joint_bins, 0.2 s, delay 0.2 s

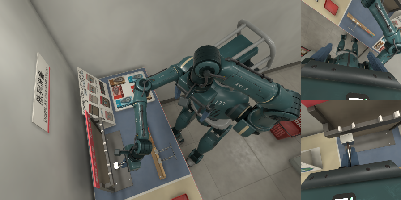R joints 100 8 -100 65 71 -81 81, 641 -54 265, 49 -20 -85, -37 -93 1, 4. L joints 158 2 -119 54 158 -115 49, 351 28 623, 0 0 -100, 0 -100 0, 110. Torso joints 446. Base. Camera 639 166 1106, -34 -43 -84, -77 64 -1

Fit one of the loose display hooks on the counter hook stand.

128 128 128 126 128 128 126 1 128 128 128 128 128 128 128 255 128 128 128 128
